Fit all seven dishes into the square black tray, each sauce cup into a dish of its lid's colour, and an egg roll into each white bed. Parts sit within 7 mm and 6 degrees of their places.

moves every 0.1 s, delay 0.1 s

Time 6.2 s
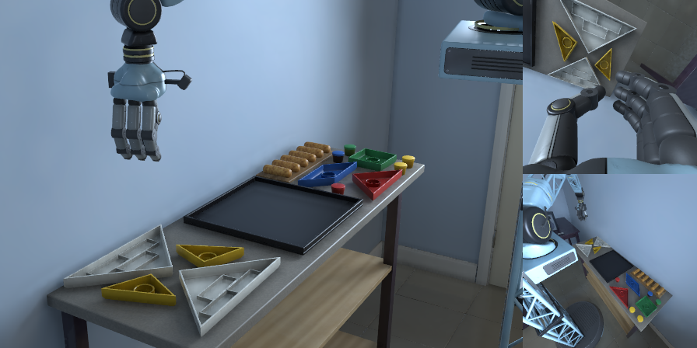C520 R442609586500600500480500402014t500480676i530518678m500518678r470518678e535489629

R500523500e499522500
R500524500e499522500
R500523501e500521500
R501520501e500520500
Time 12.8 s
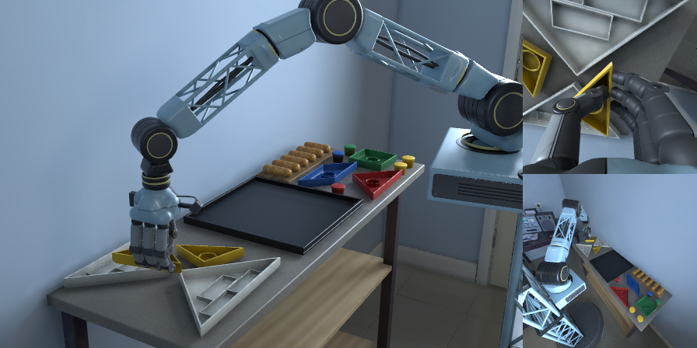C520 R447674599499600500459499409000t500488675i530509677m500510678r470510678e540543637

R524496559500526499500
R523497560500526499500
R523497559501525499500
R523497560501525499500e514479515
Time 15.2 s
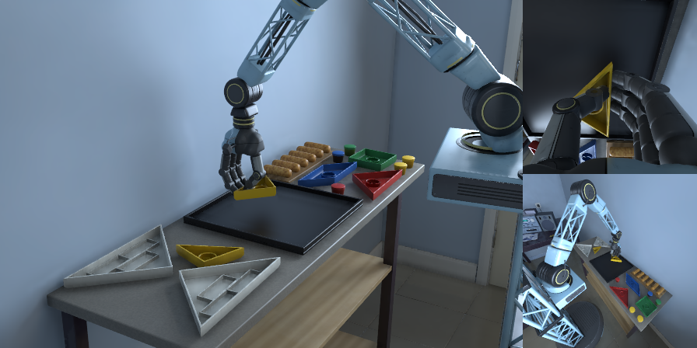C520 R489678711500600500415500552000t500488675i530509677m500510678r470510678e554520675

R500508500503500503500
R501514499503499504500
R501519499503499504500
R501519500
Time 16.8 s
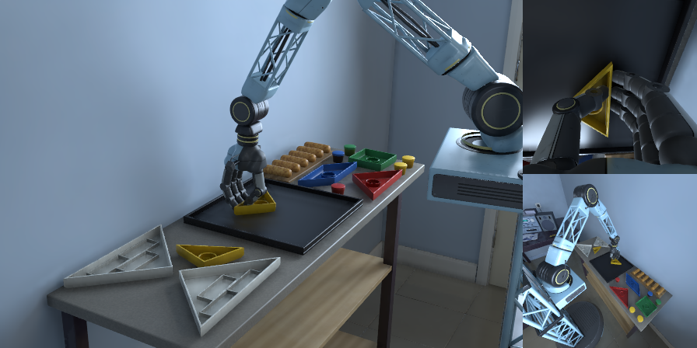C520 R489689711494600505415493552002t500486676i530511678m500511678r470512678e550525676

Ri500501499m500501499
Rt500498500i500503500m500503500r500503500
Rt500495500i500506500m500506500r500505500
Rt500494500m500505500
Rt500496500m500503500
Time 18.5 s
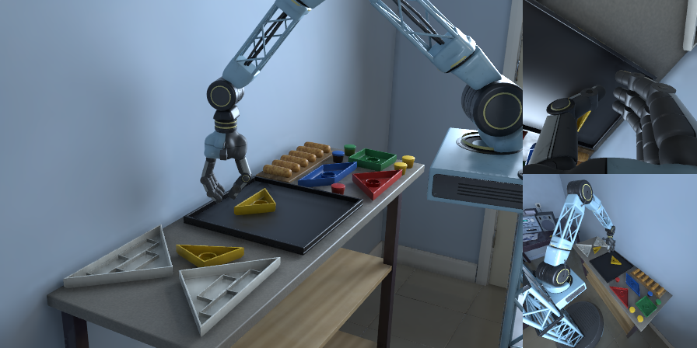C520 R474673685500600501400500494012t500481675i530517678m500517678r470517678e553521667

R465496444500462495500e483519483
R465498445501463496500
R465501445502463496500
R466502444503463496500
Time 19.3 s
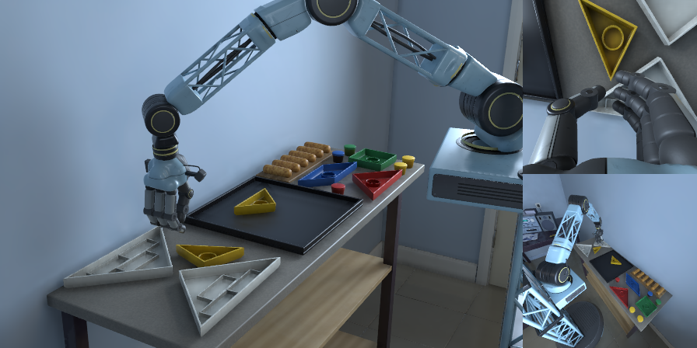C520 R445674637506599514464515408012t500481675i530517678m500517678r470517678e537545648

R467510445504463499500
R470509451504467500500
R475509458504472501500
R483506470503480502500
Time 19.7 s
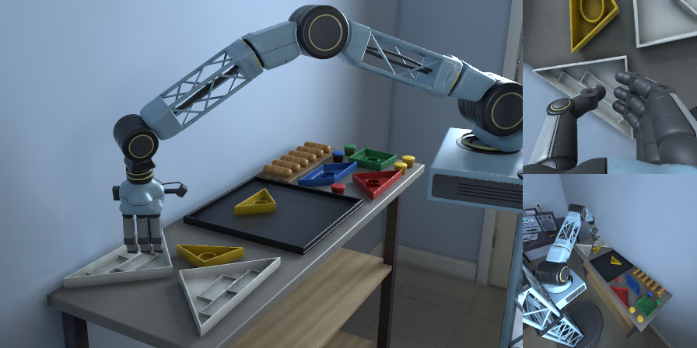C520 R432678616499598521512521403012t500481675i530517678m500517678r470517678e531561637

R489504482501487502500
R495501493
R499501499
R500500500
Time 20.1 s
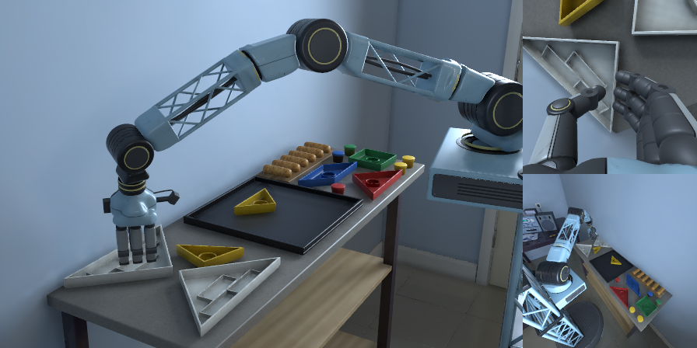C520 R429679611495598522523522405012t500481675i530517678m500517678r470517678e531564634

R500500500500500500500
hold
hold
R500503501t500499500i500501500m500501500r500501500
R501508501
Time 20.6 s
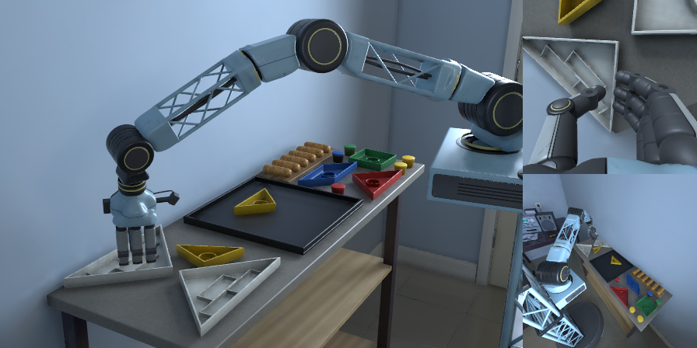C520 R429679611495597522523522405012t500481675i530517678m500517678r470517678e531565634

R501515501
R500519500m500501500
R500520500
R500519500
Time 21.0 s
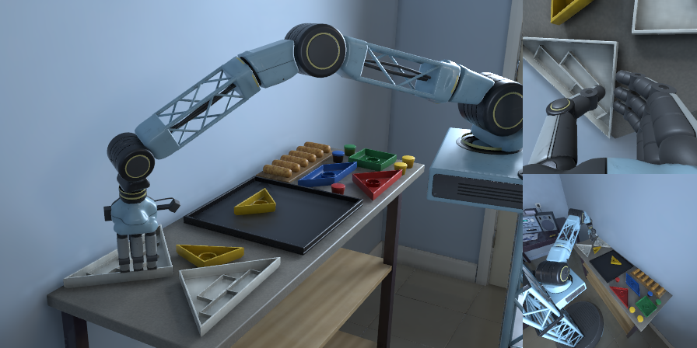C520 R429686611495597522523522405014t500480675i530518678m500518678r470517678e529569633

R500513500500500501500
R500506500
R501502500
hold
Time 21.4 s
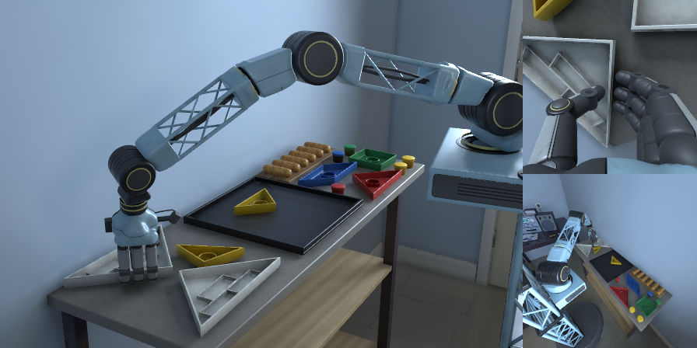C520 R429691611495597522523523405015t500480675i530518678m500518678r470517678e529571633

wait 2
Rt500503500i500497500m500497500r500497500
Rt500504500i500495500m500496500r500496500
Rm500496500
Rt500504500i500495500m500495500r500496500
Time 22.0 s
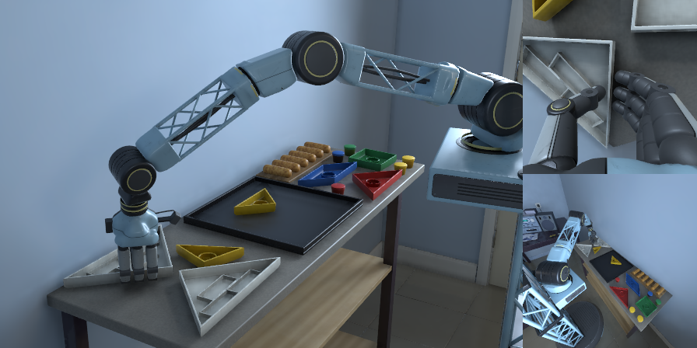C520 R429691611494597522523522405010t500482675i530515678m500515678r470515678e529571633

Rt500504500i500495500m500495500r500496500
Rt500504500i500495500r500496500
Rt500504500i500495500m500495500r500496500
Rt500504498i500497498m500498499r500498499
R500500501t500514493i500492496m500493497r500493497
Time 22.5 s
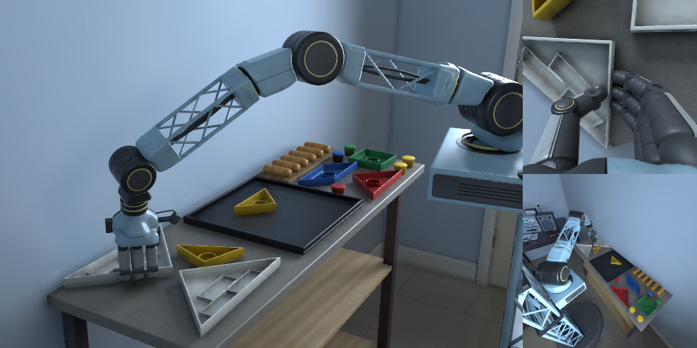C520 R429691611494597522523522405002t500485676i530510679m500511679r470511678e529571633

Rt500523487i500488493m500488494r500489494
R500497501t500525487i500486494m500487494r500487494
R500493500m500487494
R500485500
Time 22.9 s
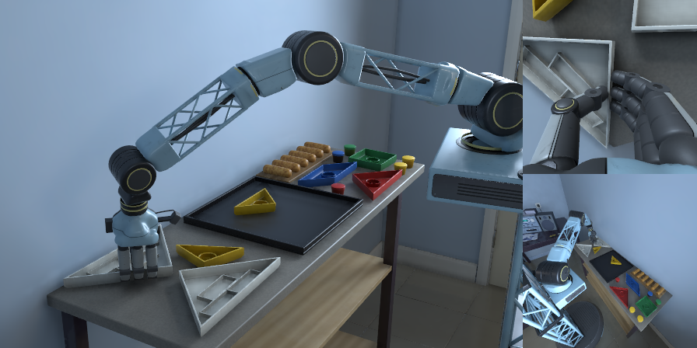C520 R429690611495598521523522405000t500487675i530510677m500510677r470510677e529571633

R500476500
R500466500
R501461500
R505462503501503500500
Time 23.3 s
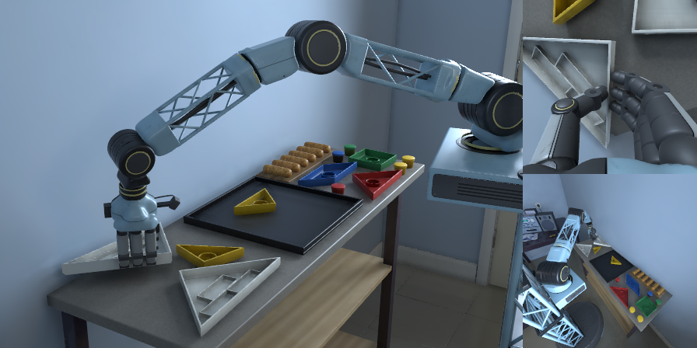C520 R429678611494598521523522405000t500486675i530509677m500510677r470510677e531563634

R513467507501508500500
R523474514502516500500
R534481522502524500500
R543488529502531499500e518465502
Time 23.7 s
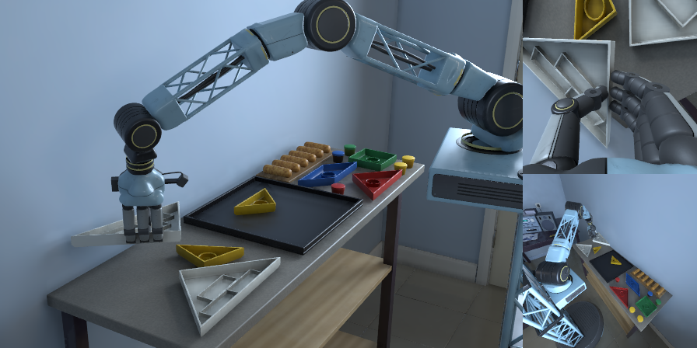C520 R438667617499597523501523403000t500486675i530509677m500510677r470510677e537549636

R547492537502536499500
R548495542502540499500
R547496546503541498500
R546496547502541497500
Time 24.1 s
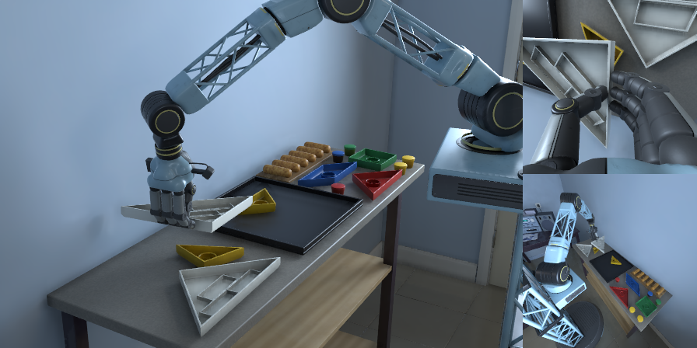C520 R458665634512597521449524417000t500486675i530509677m500510677r470510677e545535641

R546496547502542497500
R545497549502542498500
R545498549502541497500
R546499549501542497500
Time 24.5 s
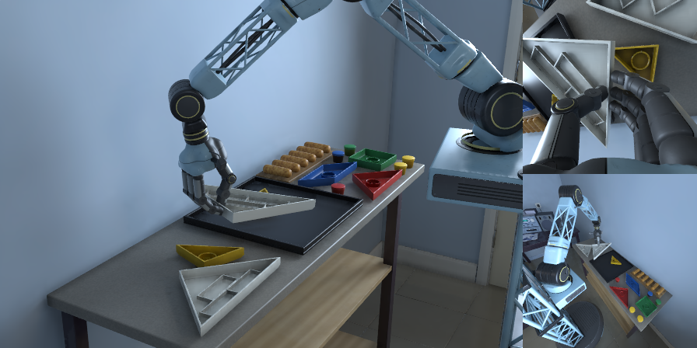C520 R478664654524597511411526462000t500486675i530509677m500510677r470510677e551525650

R546500549500542497500
R546500549500541497500e513484523
R546501549500541497500
R546502548500541497500
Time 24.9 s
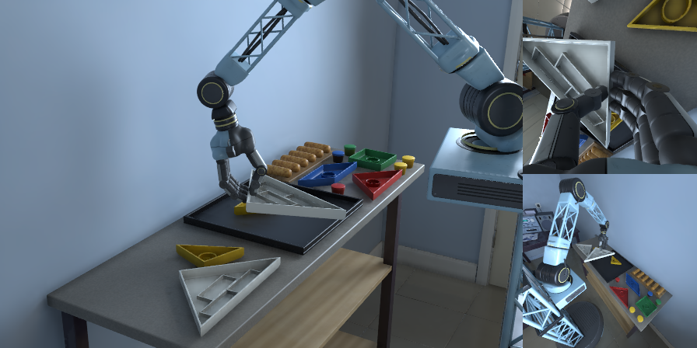C520 R497665675527596494406528520000t500486675i530509677m500510677r470510677e557516660

R547502549499541497500
R547502549499541497500t500526486i500488495
R547503548499541497500
R545505545498539498500
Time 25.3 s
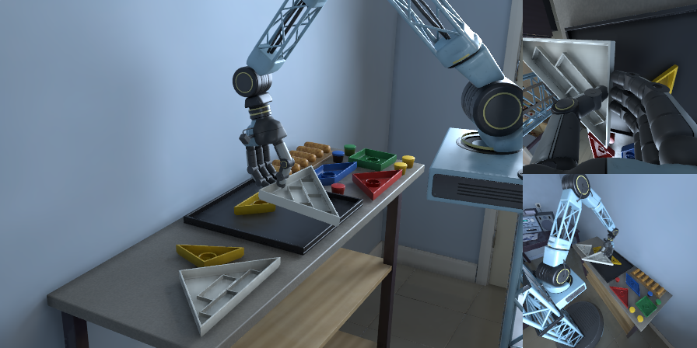C520 R517666695521595477436531570000t500486675i530509678m500510677r470510677e564510674

R542508543498536499500e510496529
R535512536499530498500
R525516524499521498500
R515517514499512499500
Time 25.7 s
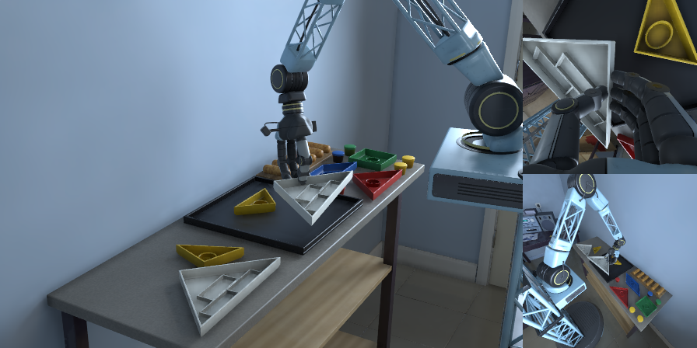C520 R531672710509594468473533590000t500486675i530509678m500510677r470510677e567510685

R507514507500506500500
R502508502
hold
R500500500499499499500
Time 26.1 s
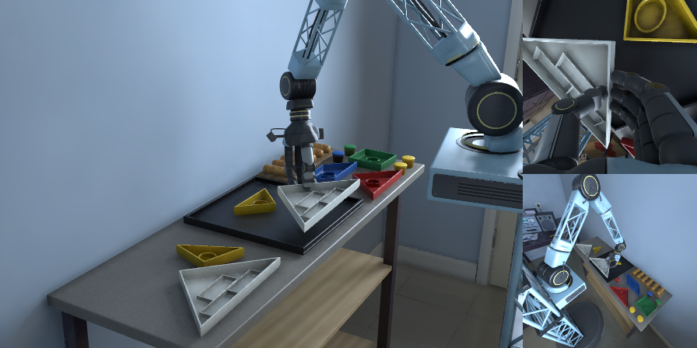C520 R533676712507595469478532592000t500486675i530509678m500510677r470510677e565512688

R500499500
hold
R500500499498500500500
R500503500
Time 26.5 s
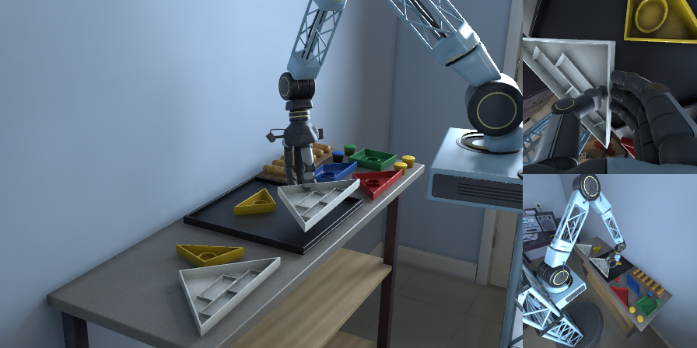C520 R533676712508594468478533592000t500486675i530509678m500510677r470510677e565512688

R499509501498501499500
R499514501498501499500
R499517500
R500518500
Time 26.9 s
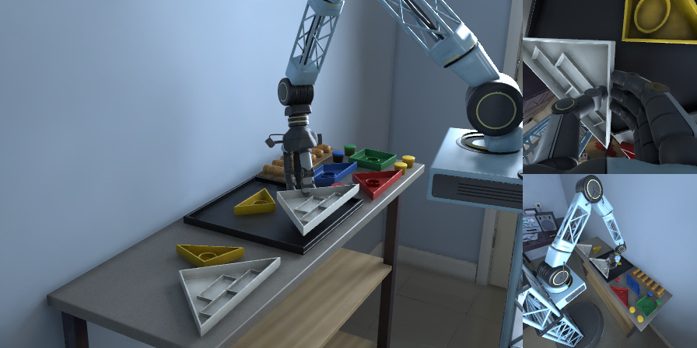C520 R532682712508594466479535591000t500486675i530509678m500510677r470510677e561516691

R500517500
R500514500499500500500
R500509501
R501505501
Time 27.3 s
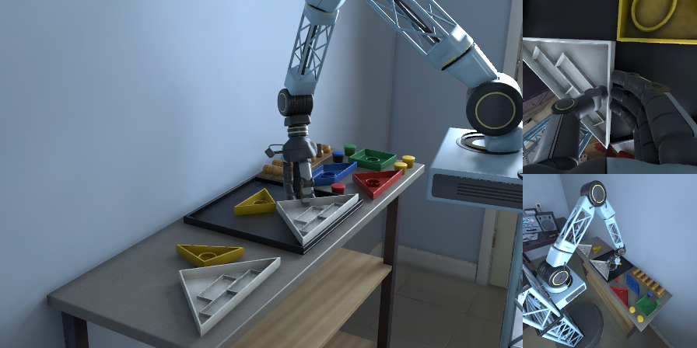C520 R532689712508594466479535591000t500486675i530509678m500510677r470510677e557521693

R500502500
hold
R500499500
hold
hold
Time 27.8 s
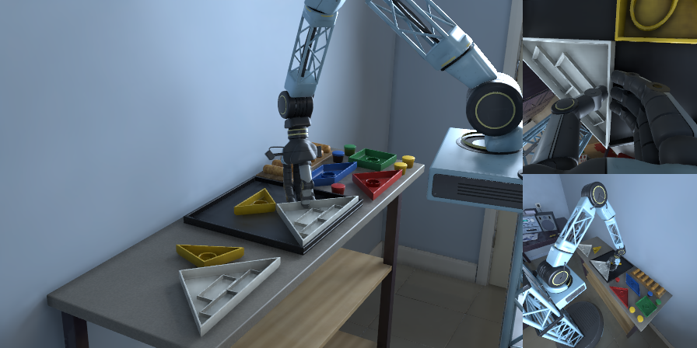C520 R532690712508594466479535591000t500486675i530509678m500510677r470510677e557521694

R500500500t500514494i500494498m500494498r500494498
Rt500501500i500499500m500499500r500499500
Rt500499500i500501500m500501500r500501500
R500500500500500500500
Rt500500499i500501500m500501500r500501500
Rt500500499i500502500m500502500r500502500
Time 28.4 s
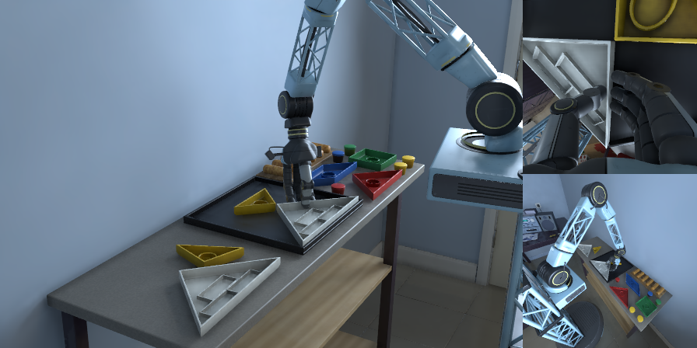C520 R532689712508594466479535591004t500484676i530511678m500511678r470512678e557521694

Rt500497499i500504500m500504500r500504500
Ri500504500
Rt500497499
Rt500499500i500503500m500502500
R500498500r500501500
R500495500m500502500r500501500
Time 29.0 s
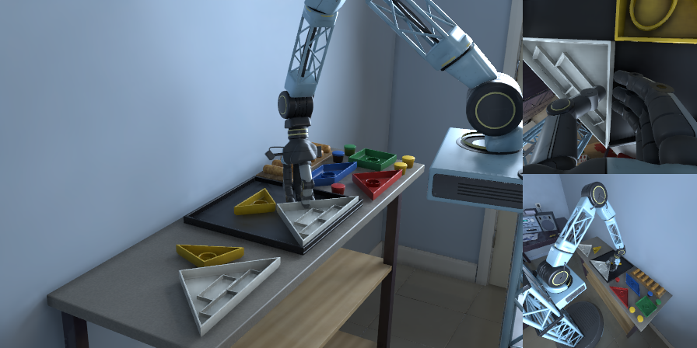C520 R532689712508594466479535591011t500481675i530516678m500515678r470515678e557521694

R500489500
R501483500
R503478505
R505476514501500500500r500501500
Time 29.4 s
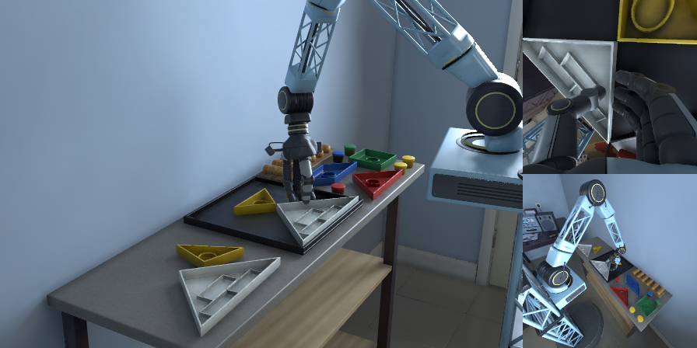C520 R532684712508594466478535591013t500481675i530517678m500517678r470516678e561517692

R509478525502500500500
R513482536504500501500
R517486546505500501500e510494508
R519490552505500501500
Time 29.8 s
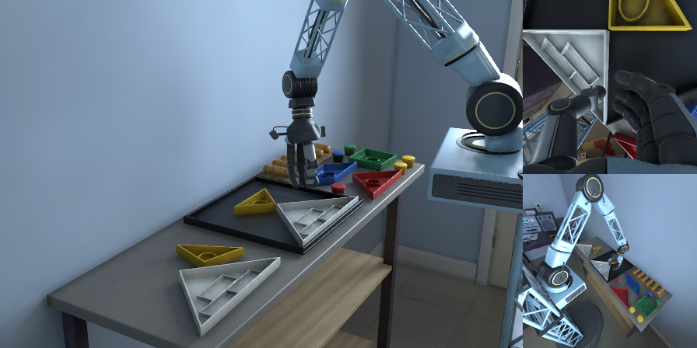C520 R537675725507595470478530593013t500481675i530517678m500517678r470517678e567512694

R520494556506500501500
R521496557506499501500
R522498557506499501500
R521500557507500501500
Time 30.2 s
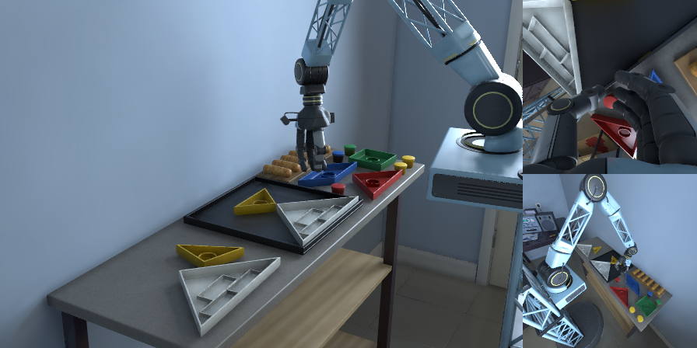C520 R545672749505597478477523595013t500481675i530517678m500517678r470517678e570513703

R521503556507500501500
R521505556507500501500e501511523
R521508556506500501500e501513525
R520510555506500501500e503514528
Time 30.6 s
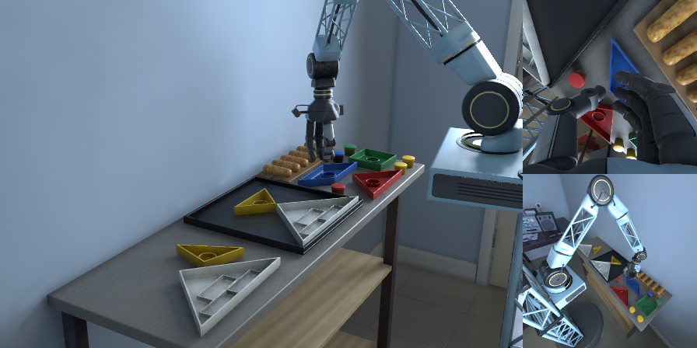C520 R554674774503599487477514596013t500481675i530517678m500517678r470517678e571517714

R519510552506500501500e504513528
R517509545506500502500e504512524
R513508533505500501500e504509518
R508505522e503506512
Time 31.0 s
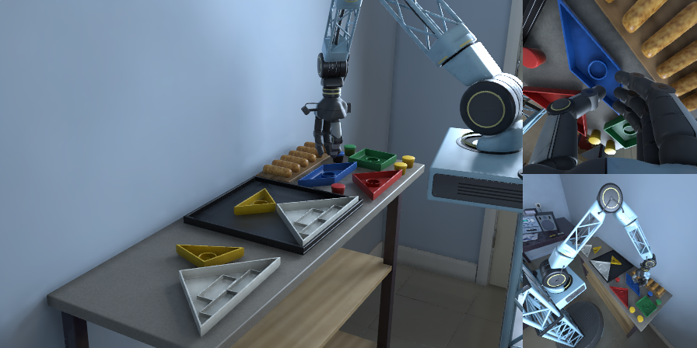C520 R561678795501600494477506597013t500481675i530517678m500517678r470517678e573523725

R504503512502500501500e501503506
R501501505e501501502
R500500500501500500500e501499499
hold
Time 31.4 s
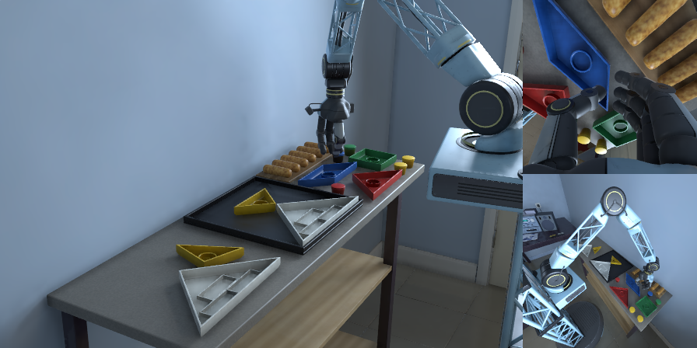C520 R563679800501600496477504597013t500481675i530517678m500517678r470517678e573524727

hold
R500504499t500499500i500501500m500501500r500501500
R500508498
R500515497
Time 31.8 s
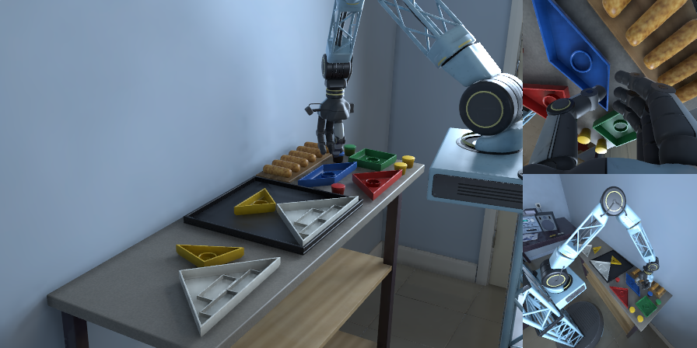C520 R563680800501600496477504597013t500481675i530517678m500517678r470517678e573524727

R500519497i500501500
R500521498
R500519499
R500513500
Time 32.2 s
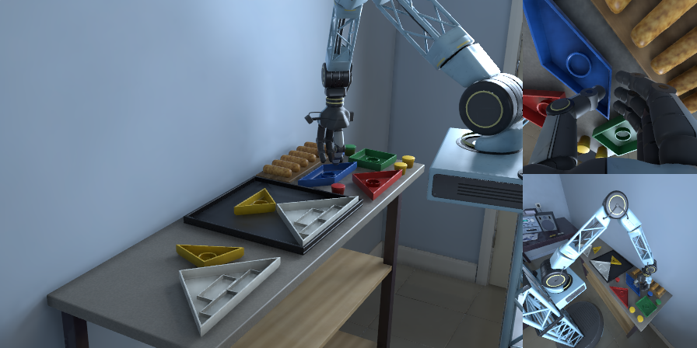C520 R563689799501600496477504597014t500480675i530518678m500518678r470518678e571529731

R500507500
hold
hold
hold
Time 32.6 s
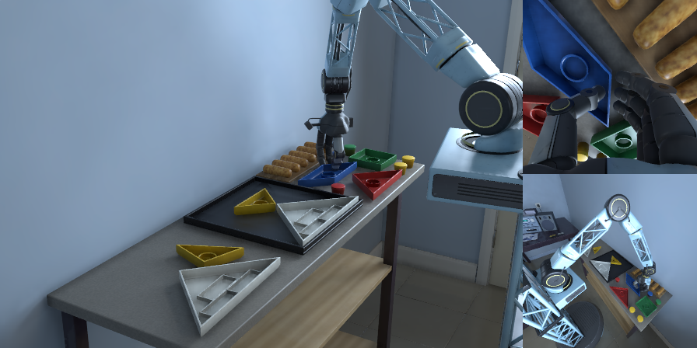C520 R563691799501600496477504597014t500480675i530518678m500518678r470518678e571530732

Rt500502500i500497500m500497500r500497500
Rt500504500i500495500m500496500r500496500
Rm500496500
Rt500504500i500495500m500496500r500496500
Rt500504500i500495500m500496500r500496500
Ri500495500m500496500r500496500
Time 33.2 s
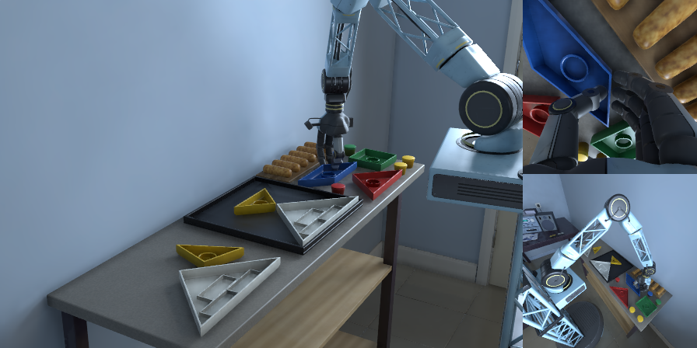C520 R563691799501600496477504597006t500484675i530513678m500513678r470513678e571530732

Rt500504500i500495500m500495500r500496500
Rt500499500i500500499m500495500r500496500
Rt500499500i500499500m500500499r500501500
Rt500510496i500494498m500496498r500496498
Rt500521491i500489496m500492496r500492496
Rt500527486i500486493m500487494r500487494
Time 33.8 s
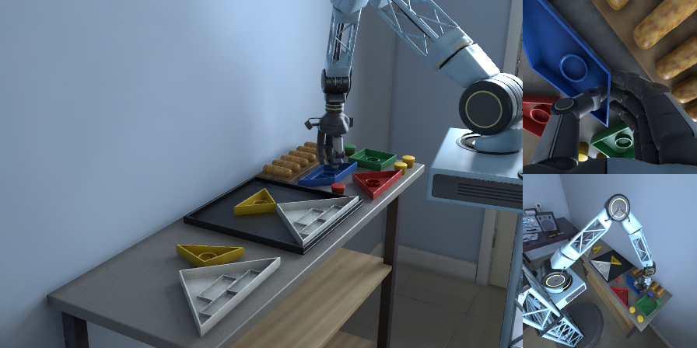C520 R563691799501600496477504597000t500487675i530509678m500510678r470510678e571530732

R500498500i500486493r500487494
R500493500i500485493m500486494r500486494
R500486500
R501477500
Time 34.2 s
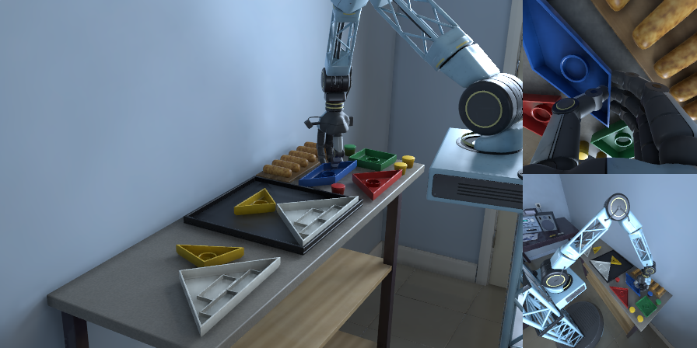C520 R563689799501600497477503597000t500488675i530509678m500509677r470510677e571528730

R500470499
R498465497500498500500
R491467491499492500500
R484473483499484500500
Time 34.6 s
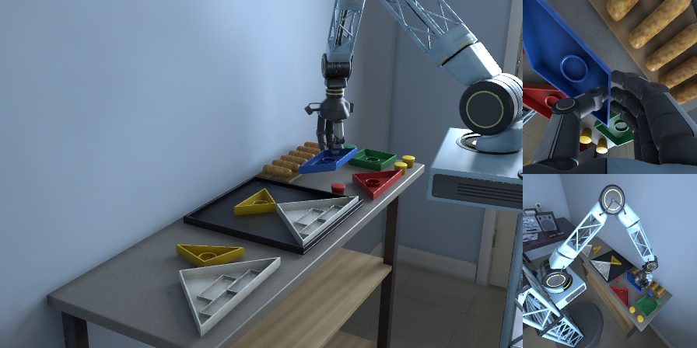C520 R561675797501600497472503596000t500488675i530509678m500509677r470510677e575520723

R475481473499476500500e500485477
R466488463499467500500
R459493457500461499500
R457495455500459500500
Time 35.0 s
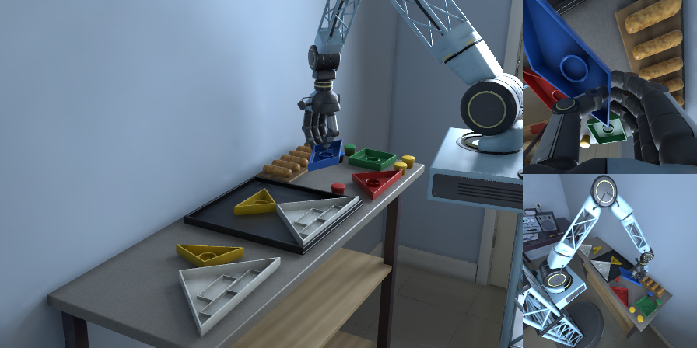C520 R548669782502600498432503573000t500488675i530509678m500509677r470510677e575513713

R456496454499458500500
R457497453498458500500
R457498453499458500500
R457498454499458500500
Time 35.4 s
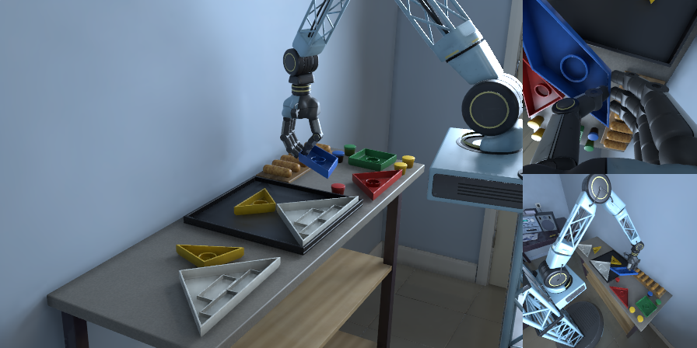C520 R529668762503600500402503519000t500488675i530509678m500509677r470510677e574510705

R457498454499458500500
R457499454499458500500
R457500453499458500500e489503486
R457501453499458500500
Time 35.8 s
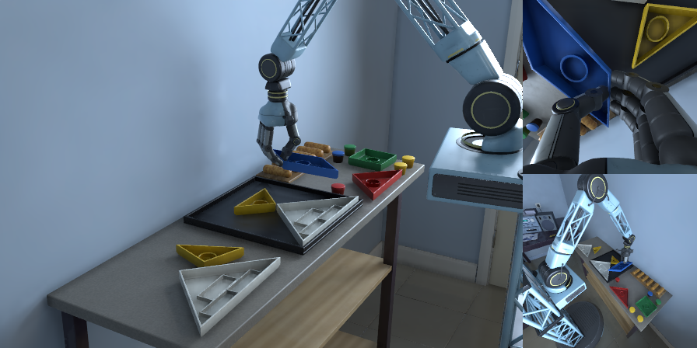C520 R511668742503600501410504457000t500488675i530509678m500509677r470510677e571511699

R457503453499458500500
R457503455500458501500
R457503454500458501500
R457503453499458500500
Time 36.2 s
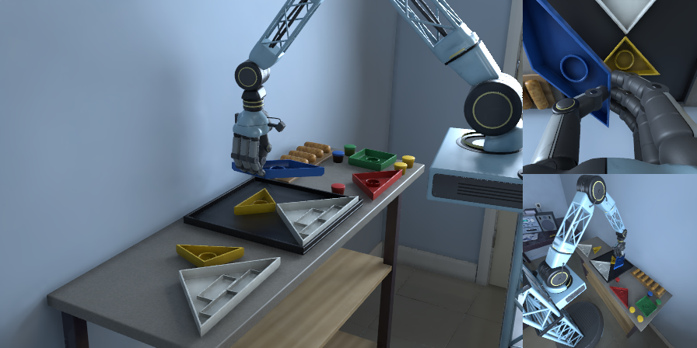C520 R493669722502600503454503411000t500488675i530509678m500509677r470510677e565514695

R458505455499460500500
R461508458500462501500
R466511463500467501500
R475514472500475500500
